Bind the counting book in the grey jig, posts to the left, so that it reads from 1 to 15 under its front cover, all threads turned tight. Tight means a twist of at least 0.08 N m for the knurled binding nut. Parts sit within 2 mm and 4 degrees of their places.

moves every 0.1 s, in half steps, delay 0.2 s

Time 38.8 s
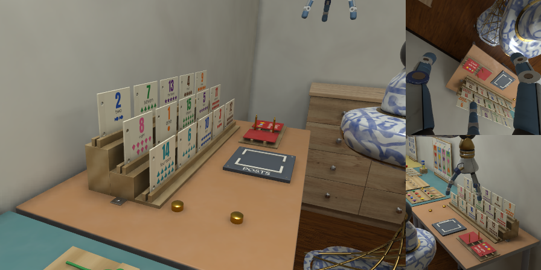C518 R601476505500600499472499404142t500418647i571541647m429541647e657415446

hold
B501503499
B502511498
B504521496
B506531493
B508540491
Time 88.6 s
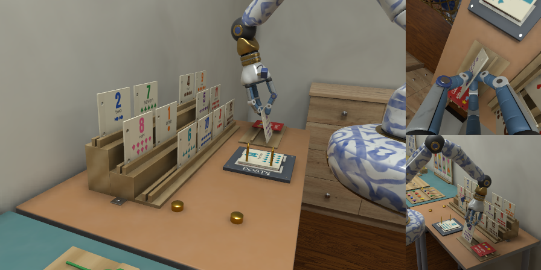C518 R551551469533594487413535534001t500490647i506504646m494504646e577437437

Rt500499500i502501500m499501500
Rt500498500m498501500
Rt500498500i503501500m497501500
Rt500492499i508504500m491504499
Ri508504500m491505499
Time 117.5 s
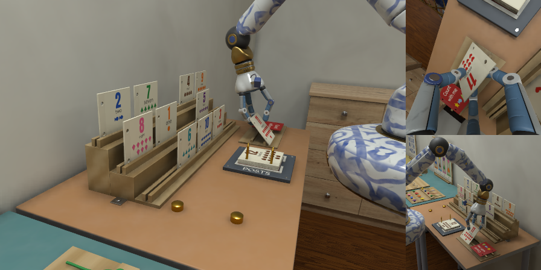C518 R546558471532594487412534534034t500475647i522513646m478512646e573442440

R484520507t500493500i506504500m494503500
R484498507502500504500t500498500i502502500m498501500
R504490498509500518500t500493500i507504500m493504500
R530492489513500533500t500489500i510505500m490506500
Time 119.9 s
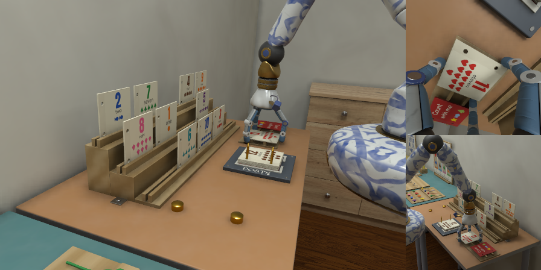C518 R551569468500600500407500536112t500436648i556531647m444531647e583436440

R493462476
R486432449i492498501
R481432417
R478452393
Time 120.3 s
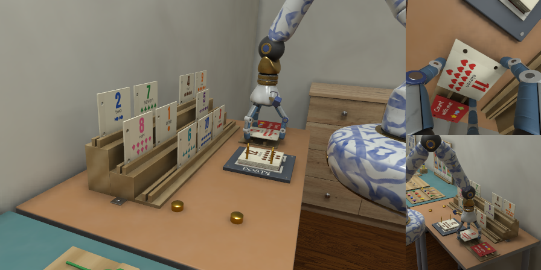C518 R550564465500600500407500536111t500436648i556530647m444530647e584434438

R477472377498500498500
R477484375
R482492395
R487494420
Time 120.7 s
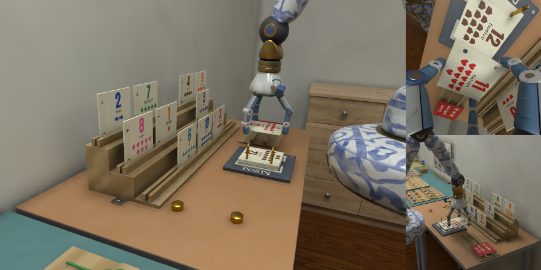C518 R545554442500600501407500536111t500436648i556530647m444530647e586425421

R492496452498500498500
R495498478
hold
hold
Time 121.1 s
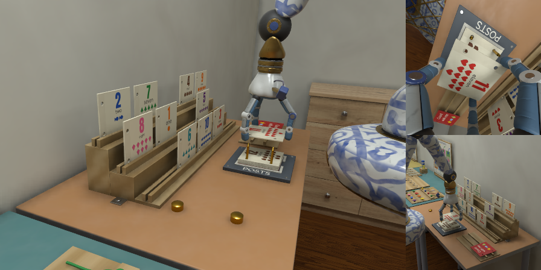C518 R542553427501600500407501536111t500436648i556530647m444530647e585422412

R500500500
hold
Rm509498501
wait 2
R498506490i491498501
R493512480500502500500
R493516480
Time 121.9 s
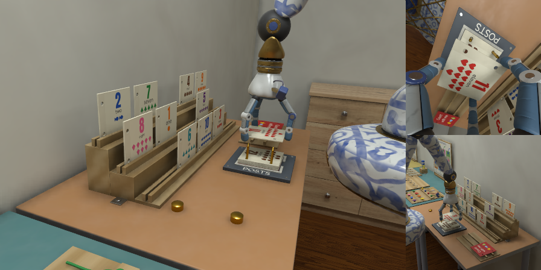C518 R542553427501600500407501536111t500436648i556531647m444531647e585422413

R498516488
R500518494
R500516498
R500510500
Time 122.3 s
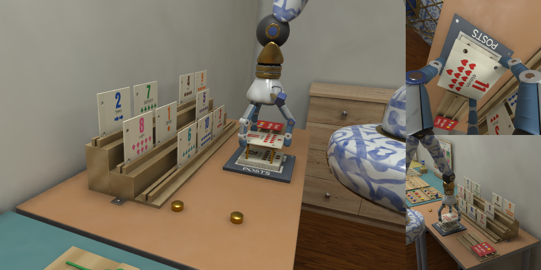C518 R541557423502600500407501537111t500436648i556531647m444531647e580424413

R500504500
R500502500
hold
hold
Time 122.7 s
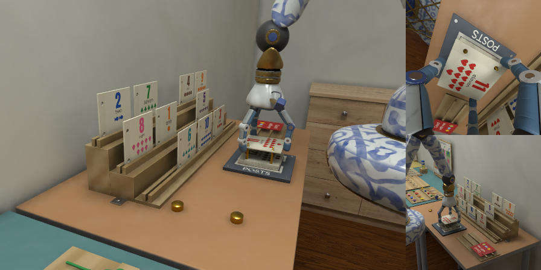C518 R541559423502600500407501537111t500436648i556531647m444531647e579425413

hold
R500512500
R498528500
R498534500
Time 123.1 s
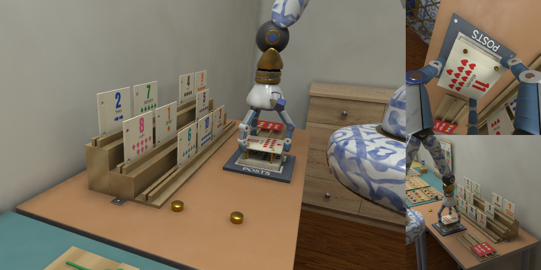C518 R541559423501600500407501537111t500436648i556531647m444531647e579425413

R500530500t500501500i493499501m506499501
R502520500i498500500m502500500
R500508500t500499500i501500500m499500500
R500502500i501501500m499501500
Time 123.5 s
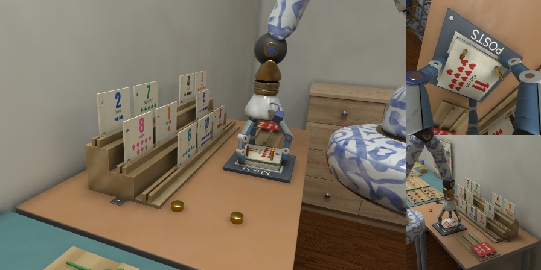C518 R541566423502600500407501537112t500436648i556531647m444531647e573429415

Rt500498500i502501500m499501500
Rt500497500m498501500
Rt500497500i502502500m498501500
Rt500497500m498502500
R500492500i501502500
R500464500t500498499m499502499
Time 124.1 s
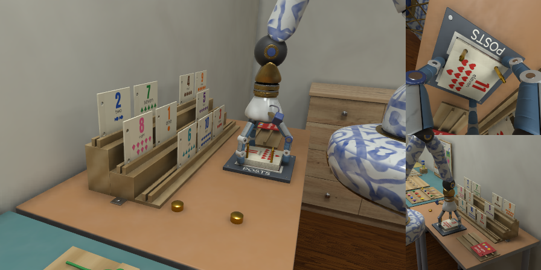C518 R541566423501600500407501537118t500433648i559532647m442532647e573429415

R496438502t500504499i498500499m502500499
R478426509t500510499i493497499m507497499
R455428518t500512500i491495500m510494500
R429436527t500509500i490494500m511494500
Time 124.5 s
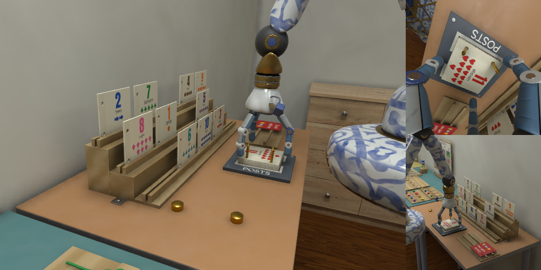C518 R540557423501600500407501537117t500434647i558533647m442533647e581424412

R411446534i490494500m511494500e485512517
R401458538t500503500i490494500m511494500e467524525
R401470538500500502500t500504500i490494500m511494500e459530526
R413484532500498504500t500507500i490494500m510494500
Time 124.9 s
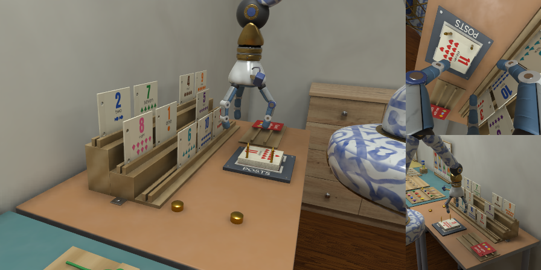C518 R524544430502600500407502537091t500444647i546526647m455526646e579426415

R431498527t500508500i489494500m510494500
R453510520t500509500i489494500m510494500
R472516511t500512500i489494500m510494500
R488510504t500512500i489494500m510494500
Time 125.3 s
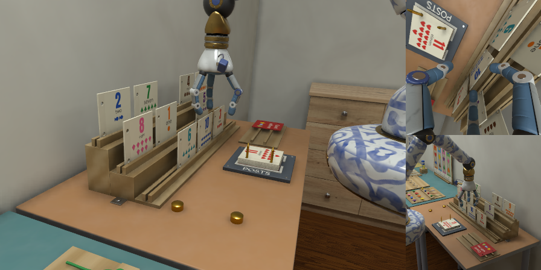C518 R508542436501600500407501536070t500451647i536520647m466520647e572431419

Rt500513500i489494500m510494500
Rt500513500i495497500m504497500
Rt500513500i496498500m504498500
Rt500503498i494497498m505497498
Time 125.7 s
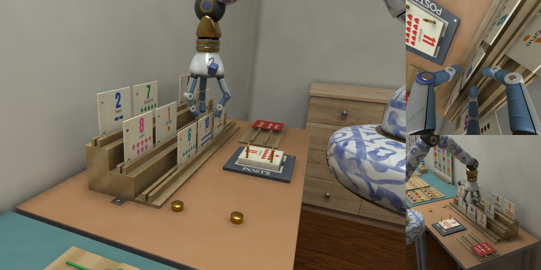C518 R504544437500600500407500536041t500466647i523513647m478513647e569434420

Rt500505497i490494496m510494496
R500508500t500505500i497498500m503498500
R502526498t500502501i500500501m501500501
R504534498t500502501i499499502m500500502
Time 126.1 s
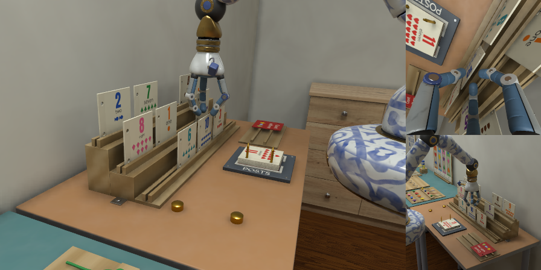C518 R504544437500600500407500536024t500476645i515509645m484509645e569434420

R502522500t500504501i497498501m502499501
R502508500t500504500i496498500m503498500
R500502500t500505500i495497500m504498500
R500502500t500505500i495497500m504498500
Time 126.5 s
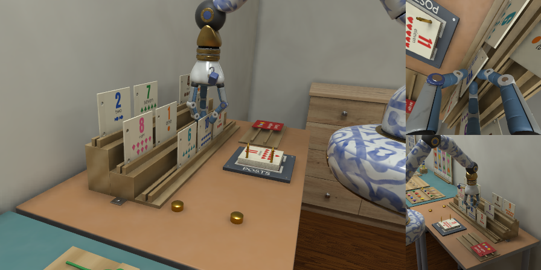C518 R505549437500600500407500536018t500481647i513508647m486508646e567436421

Rt500505500i495497500m504498500
Rt500505500i495497500m504498500
Rt500505500i495497500m504497500
Rt500500499i500499499m504497500
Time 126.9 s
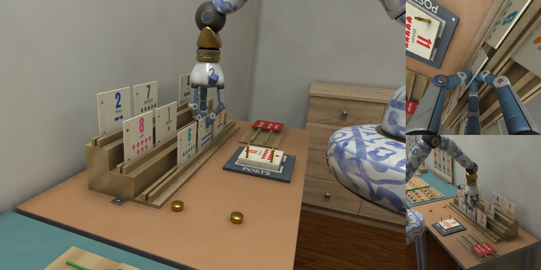C518 R505550437500600500407500536006t500487647i508505647m490506647e567436421

R502490502t500502499i498498498m503498499
R506466504t500506497i493495495m505497496
R520446511500500496500t500510496i488493494m509495494
R553438526498500490500t500512495i485491491m512493492
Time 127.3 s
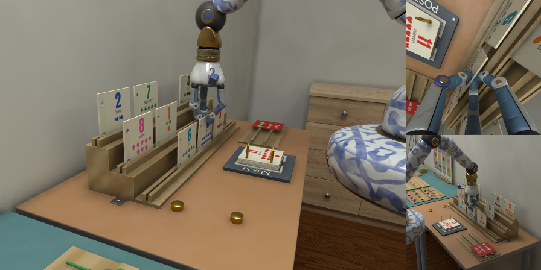C518 R505549437500600500407500536003t500487647i507504647m493504647e567435421

R580440537493500486500
R595446534493500480500
R601462532493500476500
R598492542491500476500t500510494
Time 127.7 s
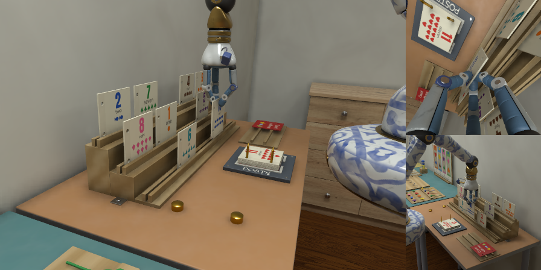C518 R515537442505600498407506536000t500490647i505504647m493504646e576429420

R590520558491500476500
R577538575493500478500
R565544583495500484500
R559544582496500488500
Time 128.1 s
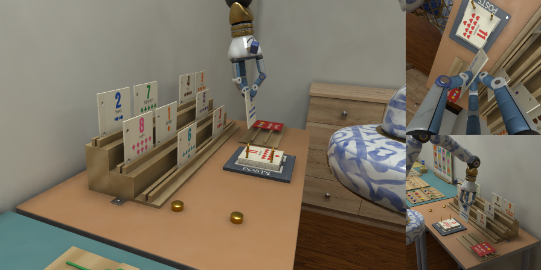C518 R539535453523597491410525535000t500490647i505504647m493504646e582428425

R549538566498498490500
R528530537500498492500
R511522514500500496500
hold
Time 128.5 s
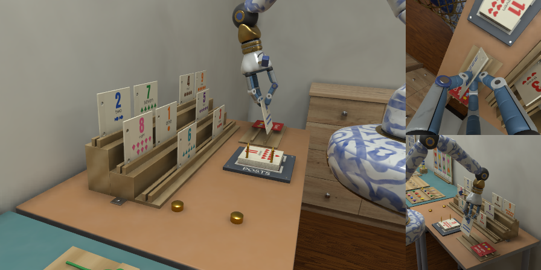C518 R551543468531594488412533534000t500490646i505504647m493504646e579434434

hold
hold
hold
R498510500t500510495i487490491
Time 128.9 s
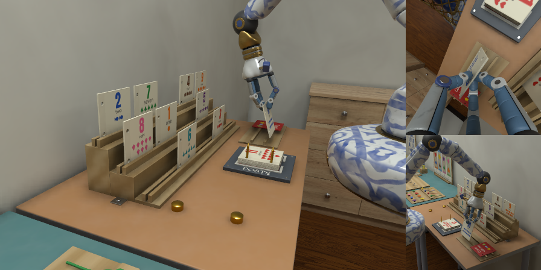C518 R551546469532594487412534534000t500490646i505504647m493504646e579435435

R498522500
R496526502
R498524502498500502500t500508496i490492493m509495494
R498514500t500503499i496497498m503498498
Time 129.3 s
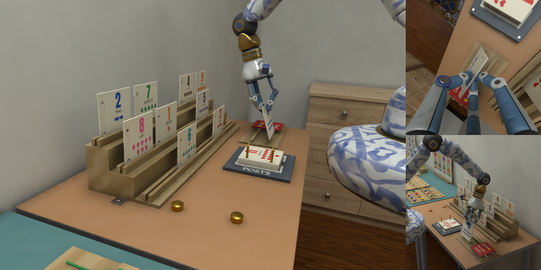C518 R551549469532594487412535534000t500490647i505504647m493504646e577437436

R500504500t500499500i501500500m499500500
Ri501501500m499501500
Rt500499500i502501500m499501500
Rt500498500m498501500
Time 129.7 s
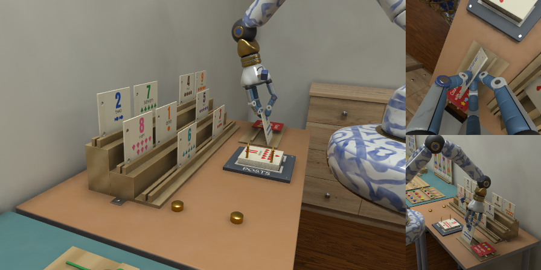C518 R551551469531594487412534534004t500487647i506505647m492505647e577438437

Rt500495499i506503499m495503500
R500500500t500491499i511506499m492504500
Rt500494500i510505500m493504500
Rt500498500i506503500
R498502500t500499500i503501500m497502500
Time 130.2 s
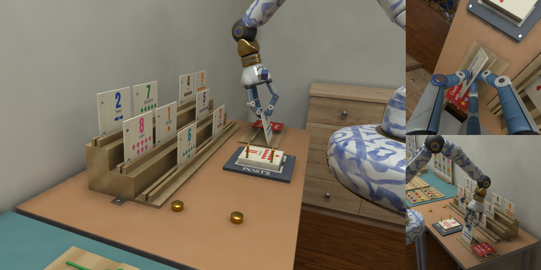C518 R551551469531594487412534534014t500482646i511507646m488508646e577438437

R486514505t500495500i506503500m494503500
R472528511502500498500t500498500i503501500m497501500
R472538511t500494500i506503500m494503500
R476542509t500498500i502501500m497501500
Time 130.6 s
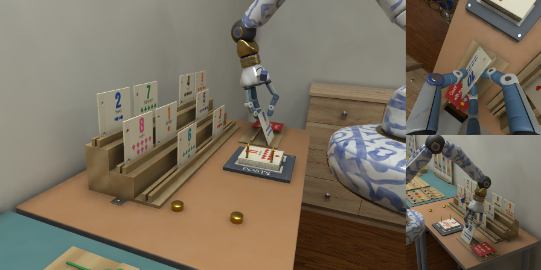C518 R549552469531594487412534534027t500478647i518511647m482511646e576439438

R482544507t500493500i506504500m493504500e483532521
R486542505t500498500i502501500m498501500
R484522507t500493500i506503500m494504500
R482498505502500506500t500498500i502501500m498501500
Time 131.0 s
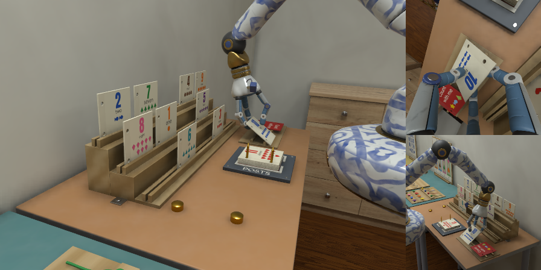C518 R544561471533594487413535534038t500473647i523513647m476513647e570447442

R504490498507500520500t500493500i506504500m494504500
R530490489513500533500t500489500i510506500m491506500
R543496484516500541500t500485500i514508500m487508500
R541502484516498541500t500483500i515509500m485509500
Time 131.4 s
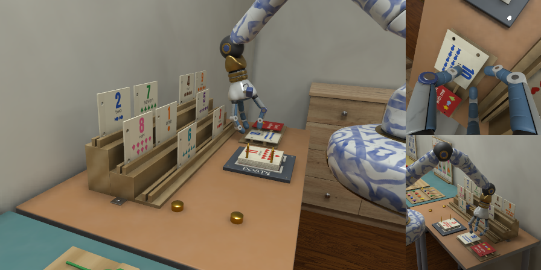C518 R542564472527596490411529535049t500467647i528516647m472516647e571446443

R528502491509500528500t500483500i516509500m484509500
R512498498t500483500i516509500m484509500
Rt500483500i516509500m484509500
R500500500t500485500i513507500m487507500
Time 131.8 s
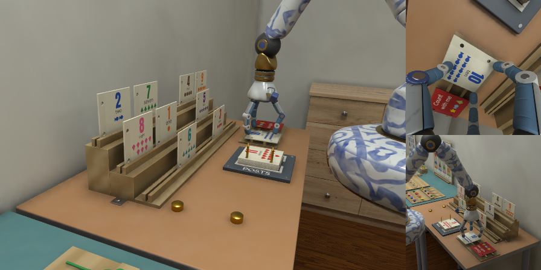C518 R549564469500600500407500536089t500447647i545526647m455526647e585434438

hold
Ri504502499
hold
Rt500500499
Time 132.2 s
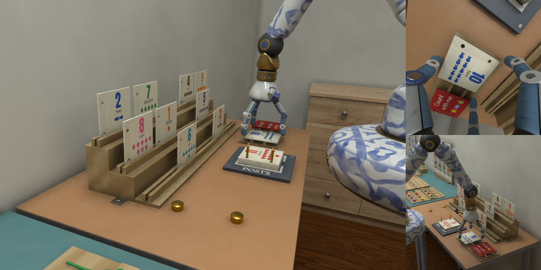C518 R550564469500600500407500536127t500427647i562536647m438536647e586434438

R500506500
R504524498
R508534498t500505500i496498500m502499499
R506524498t500511500i491495500m507496499
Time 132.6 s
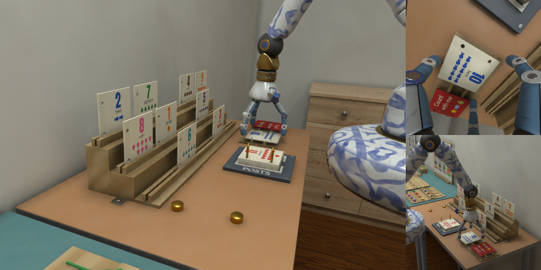C518 R550564469500600500407500536129t500427646i563536646m438536647e585434439

Rt500512500i489494500m509495499
R500502500t500509500i489494500m510494500
Rt500497501i498499501m502499501
Rt500498501i494497501m507496501
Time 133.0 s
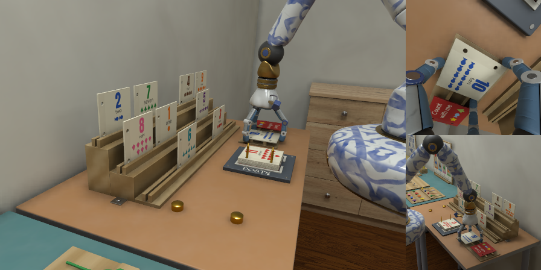C518 R551569469500600500407500536114t500436646i557532646m443533646e584437441

Rt500502501i490495501m511495501
Ri490495501m510495501
hold
R498488492
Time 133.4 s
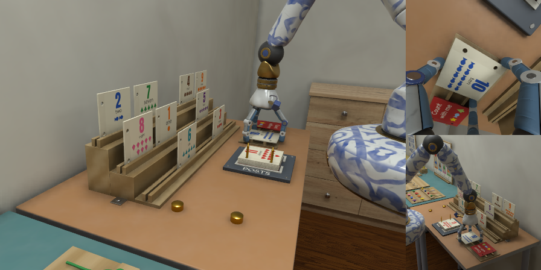C518 R551569469500600500407500536112t500435647i556531646m444531646e583437441

R491454470
R486428443
R482436409500500498500
R477456385i490497501m510497501
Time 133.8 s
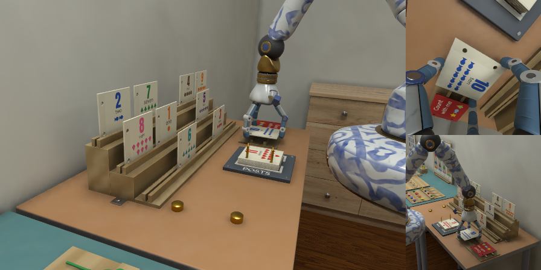C518 R549563465500600500407500536112t500435647i556530647m444530646e585434437

R477474375500500498500
R481486377
R484494397
R487496424
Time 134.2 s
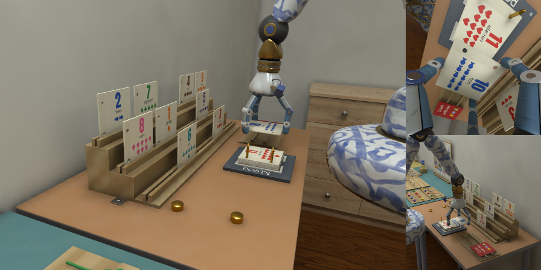C518 R545554441500600501407500537112t500435647i556530647m444530646e586424421

R492496458
R497498482
hold
hold
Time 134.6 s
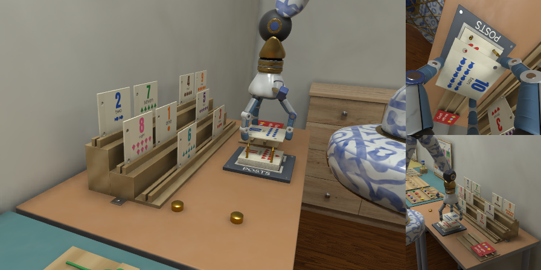C518 R542553427501600501407500537112t500435647i556530647m444530646e585422412

R500500500
hold
Ri490498501
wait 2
R496506490i490497501
R491512480m510498501
